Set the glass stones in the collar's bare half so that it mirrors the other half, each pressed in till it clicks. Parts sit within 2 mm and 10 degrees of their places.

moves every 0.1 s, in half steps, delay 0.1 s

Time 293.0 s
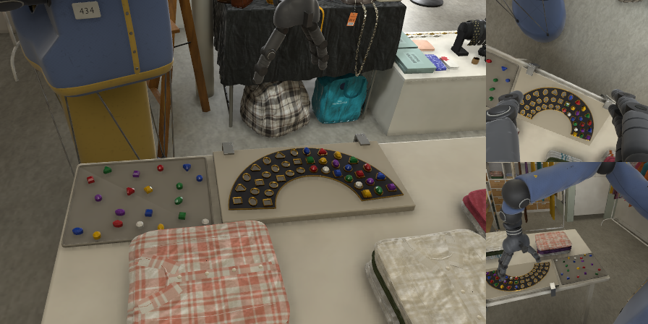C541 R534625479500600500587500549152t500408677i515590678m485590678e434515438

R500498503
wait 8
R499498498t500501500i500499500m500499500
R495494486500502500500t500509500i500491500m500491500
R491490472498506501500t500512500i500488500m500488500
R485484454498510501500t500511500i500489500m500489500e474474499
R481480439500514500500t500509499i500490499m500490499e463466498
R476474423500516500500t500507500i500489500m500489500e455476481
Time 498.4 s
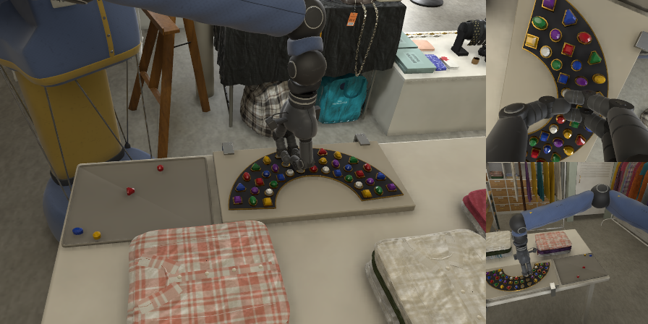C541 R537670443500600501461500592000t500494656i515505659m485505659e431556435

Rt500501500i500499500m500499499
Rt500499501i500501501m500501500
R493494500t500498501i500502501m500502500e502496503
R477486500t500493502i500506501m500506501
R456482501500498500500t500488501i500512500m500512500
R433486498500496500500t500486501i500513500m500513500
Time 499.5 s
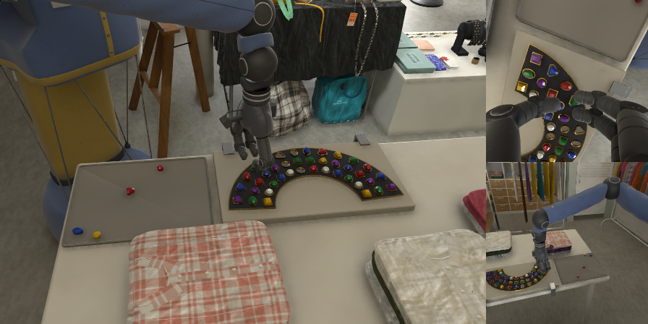C541 R506668439501600500457501591020t500478658i515520660m485520660e404548416

R388498475501496502500e406492448
R390498468e407496453
R389498463500496503500
R393498458500496503500
R393498455501496502500
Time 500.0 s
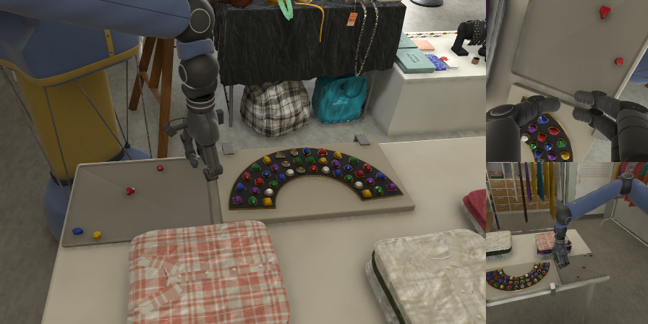C541 R478668430501600500455501589020t500478659i515520660m485520660e378546403

R397496450501496502500e401500469
R399496446e401498475
R401498442500498503500e403502478
R404498440500496503500e401508479
R406498433e402508484
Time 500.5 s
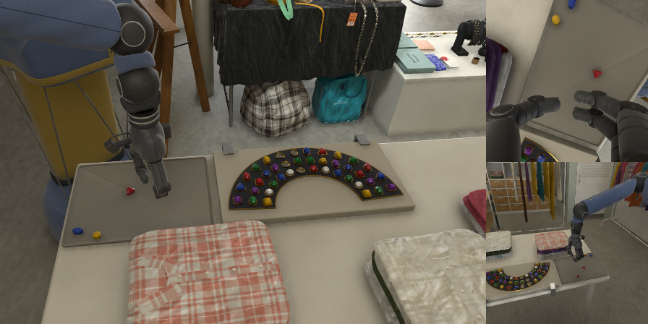C541 R451668414501600500452500588020t500478659i515520660m485520660e350546396

R411498432500496500500e403510488
R418502432500496500500e413514491
R427514437e428520492
R443530448500496503500
R465542467498496501500
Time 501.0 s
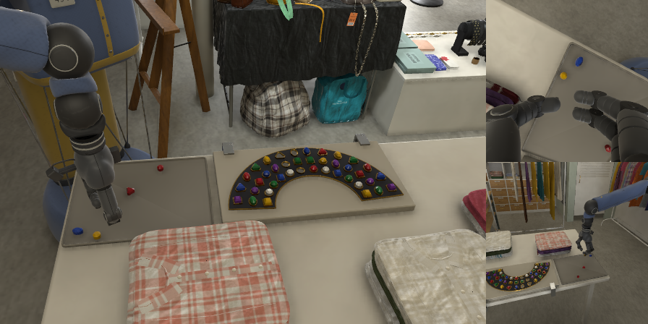C541 R431671397501600501449500586020t500478659i515520660m485520660e329549393

R484542485498496501500
R493532498
R498518501
hold
hold
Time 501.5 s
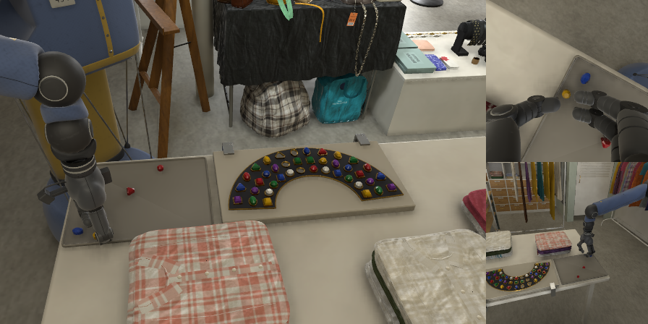C541 R429679395500600500447500585020t500478659i515520660m485520660e328554392

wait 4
R501496502
hold
hold
hold
R501510504
R501520504
R501520502
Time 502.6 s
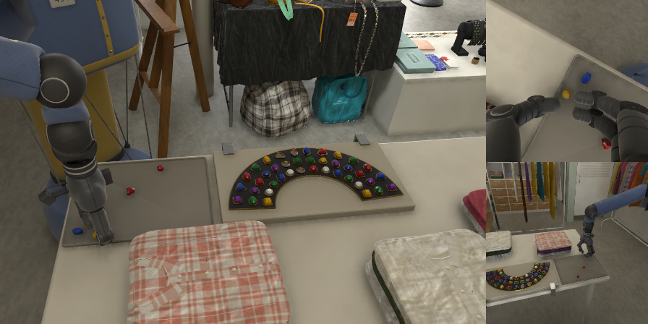C541 R429682395500600500447500585020t500478659i515520660m485520660e329555392

R501510502
R501504502
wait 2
R500496503
Rt500505500i500496500m500496500
Rt500506500i500495500m500495500
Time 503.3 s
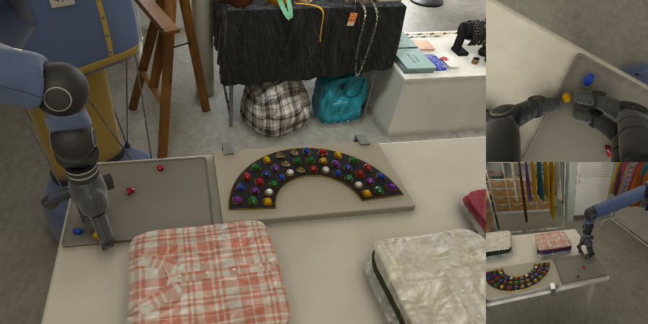C541 R429683395500600500447500585020t500478658i515520660m485520660e329556391

hold
Rt500504500i500495500m500495500
Rt500503500i500495500m500495500
Rt500498500i500499500m500495500
Rm500495500
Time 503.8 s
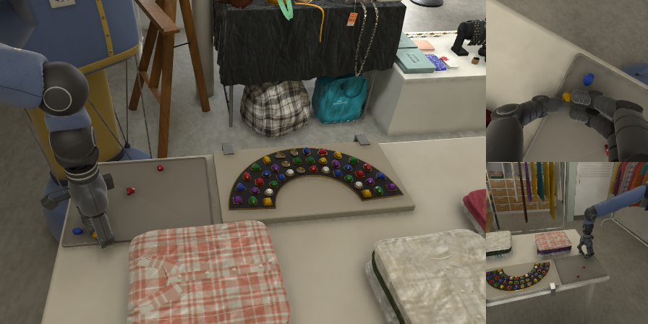C541 R429683395500600500447500585008t500484659i515515661m485513660e329556391

Ri500501499m500495500
Rt500501500i500499500m500500499
Rt500504499i500497499m500500499
Rm500500499
Rt500501500i500499500m500501501
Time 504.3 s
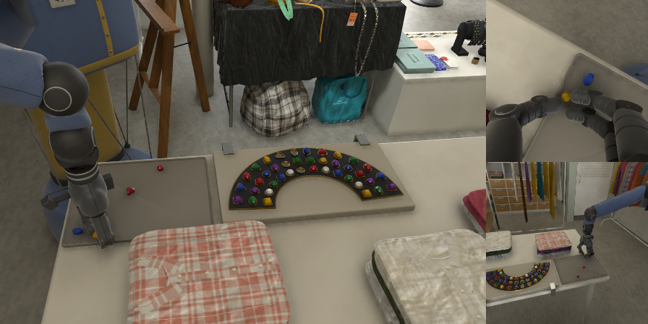C541 R429683395500600500447500585006t500483659i515514660m485509659e329556391

Rt500502499i500498499m500499500
Rt500503498i500497498
Rm500498499
R500490503t500504498
R500480503500498500500
R502464503500496500500e499482506
R508448507500494500500e499472508
R518432517500494500500e508464511
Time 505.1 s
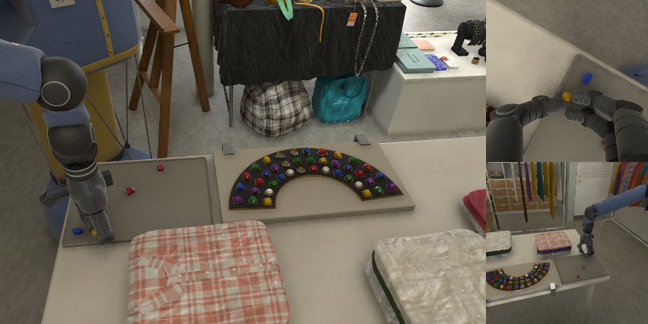C541 R429679395500600500446500584005t500484659i515515660m485508659e328552393

R529426525500494500500
R551436541500492500500
R569456555498492501500
R582478566500492503500e590482510
R588490566501492502500e597488512
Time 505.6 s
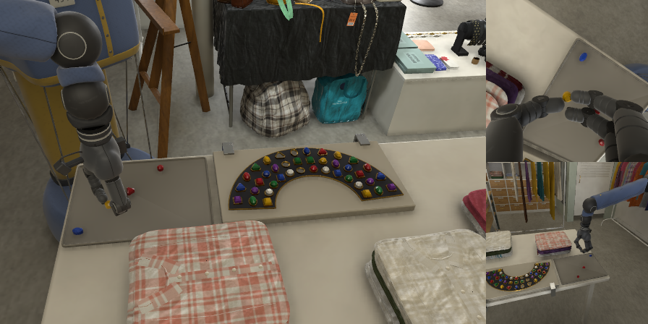C541 R442664405500600500440500580005t500484659i515515660m485508659e342544396

R591496564500492500500e595494513
R591498564499494498500e595500516
R593498563500494497500e596502520
R593498560502492499500e595502523
R596496557500492500500e598504526
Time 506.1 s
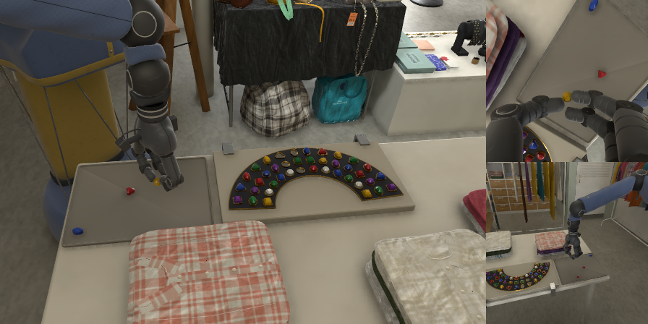C541 R465664421500600500435500576005t500484659i515515660m485508659e368542401

R596498557500492500500e599506531
R597498555499492498500e595510533
R599496551500492497500e593508537
R600496549500494497500e595508543
R599498548499494498500
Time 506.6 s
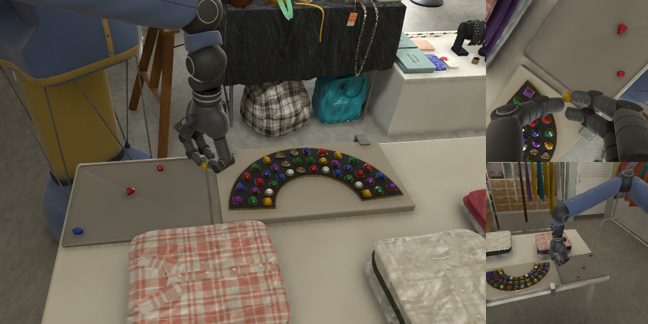C541 R491664435499600501430499571005t500484659i515515660m485508659e394542412

R602498548499492498500
R602498545499492498500
R603500543499492498500
R600504539499492498500e588516564
R595512536499492498500
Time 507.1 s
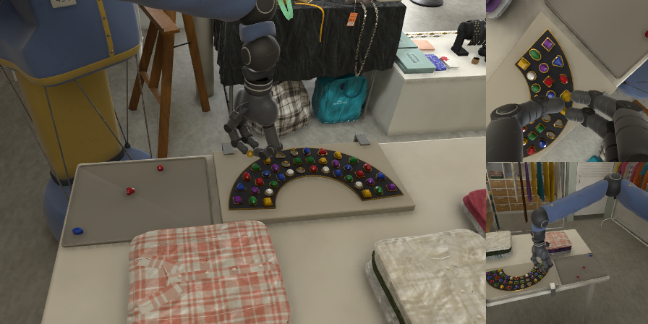C541 R518664446499600500425499566005t500484659i515515660m485508659e418545427

R584520532499494498500
R563530523500494497500
R542534513500492497500
R522530506
R511520504499496498500
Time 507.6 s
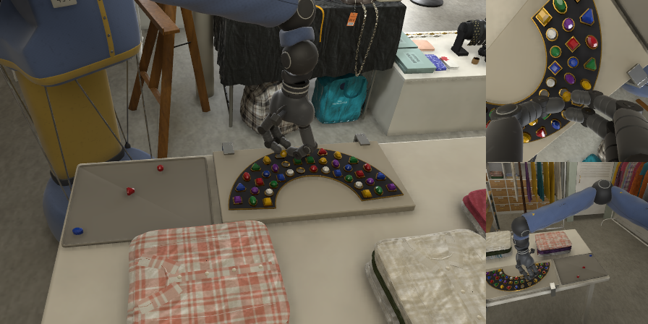C541 R535672452499600501421499561005t500484659i515515660m485508659e432553438

R502510503
R500502503
hold
hold
hold
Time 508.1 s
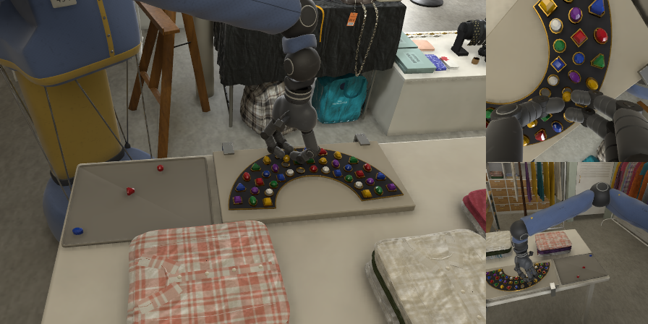C541 R536674452500600500420500561005t500484659i515515660m485508659e432553438

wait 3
R498508501500502500500
R498516501500504500500
R500518503
R500512503
R500506503
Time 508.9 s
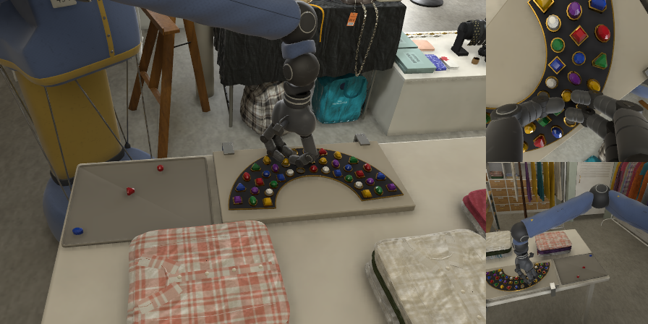C541 R536677452500600501421500562005t500484659i515515660m485508659e433556437

R500504503
hold
hold
R498498501t500502499
R498492501t500501500i500499500
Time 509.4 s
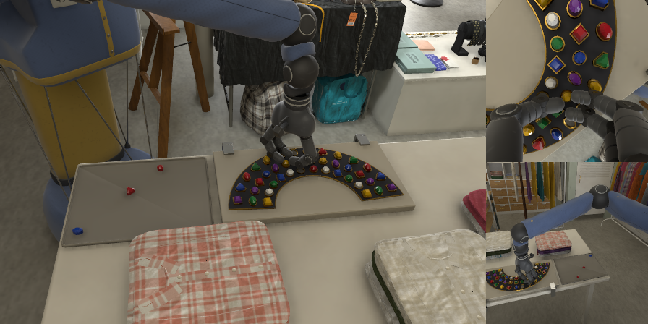C541 R536678452500600501421500562005t500484659i515515660m485508659e433556437

R497482502t500499500i500501500m500501500
R497472502t500498500i500503500m500503500
R498476504t500496500i500504500m500504500
Rt500498500i500502500m500507501
R500498503m500507501
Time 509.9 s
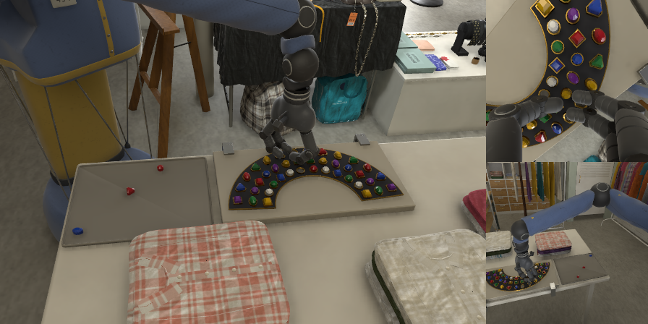C541 R535674452500600500421500562011t500481659i515518660m485511659e432554437

Ri500499500
R500500503
R502510503
R504520502
R504520502
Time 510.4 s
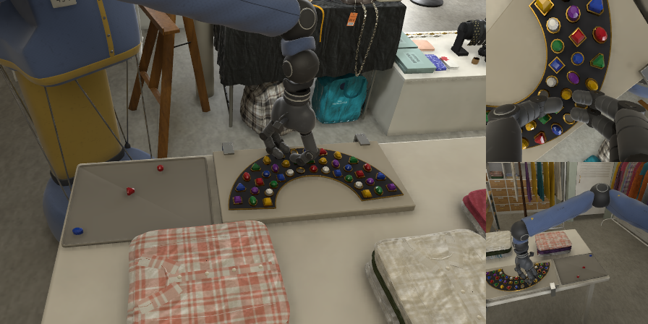C541 R536677452500600501421500562013t500481659i515517660m485517660e432556437

R501510502
hold
hold
hold
Rt500504500i500496500m500496500
Rt500505500i500495500m500495500
